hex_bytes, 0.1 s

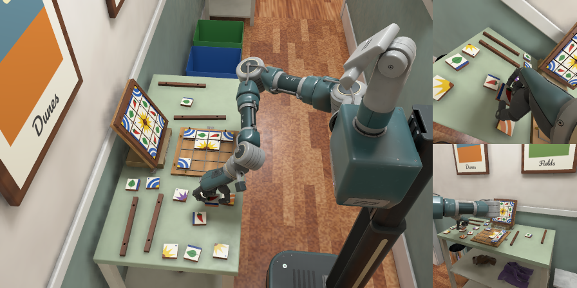R -18 1055 696, -2 99 -15, -100 0 10, 24, tips 17 20 106, 17 74 107, 7 45 63, -10 41 57, -22 42 51. Base. Camera 1105, 0 74 67, 100 0 0

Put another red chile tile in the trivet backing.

7198627D4800800800E80800800800800800800800800800800800800800800800800800800
